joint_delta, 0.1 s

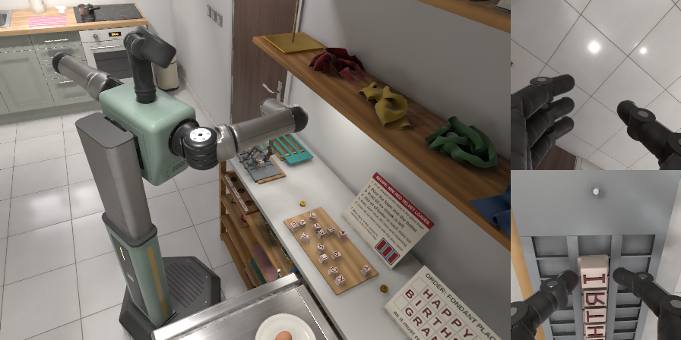R joints 96 25 -114 90 -66 8 -5, 547 -121 77, -3 6 -100, -94 34 5, 32, tips 0 -26 145, 23 97 134, 0 24 146, -23 98 133. L joints 46 98 -88 84 -49 9 0, 250 699 -5, -1 0 -100, -19 98 0, 40, tips 0 29 145, 23 -28 147, 0 -28 147, -23 -28 147. Torso joints 804. Base. Camera -474 -857 1104, 60 45 -66, 64 -76 6

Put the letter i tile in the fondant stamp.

R512504507510488507502502t500498500i500505496m500501500r500503498 L500500500500500500500501t500500500i500501500m500501500r500501500
